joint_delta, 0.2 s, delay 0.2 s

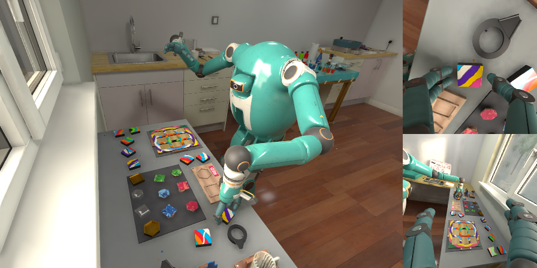R joints 26 54 24 118 125 -72 35, 396 -221 369, 25 96 -13, 92 -19 33, 126, tips 0 -75 146, 12 74 147, -12 74 147. L joints 41 64 -19 76 -113 94 33, 483 491 20, 0 -1 -100, 90 43 0, 64, tips 0 41 146, 12 -40 147, -12 -40 147. Torso joints 467. Base. Camera 766 827 598, -38 -75 -54, -91 42 6

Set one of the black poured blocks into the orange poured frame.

R501500501500500500500500 L498496497495496493498499t500499500i500499500m500499500
